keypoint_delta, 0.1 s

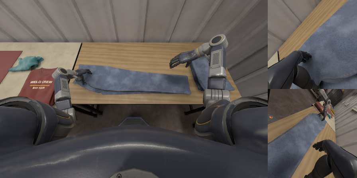R 339 544 429, 0 99 15, -100 1 -3, 96, tips 15 -12 123, 21 106 124, 4 106 126, -13 107 122, -28 104 102. L -423 698 415, -1 100 -3, -34 -4 -94, 96, tips 15 13 123, 21 -110 122, 4 -110 124, -12 -106 122, -28 -104 102. Base. Head 0 66. Camera 1537, 0 91 41, 100 0 0

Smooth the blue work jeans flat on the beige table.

R500500500t500500500i500499500m500500500l500500500 L500503500500498497500500497t500499501i500503502m499496499r500500500l500499500 B500500500
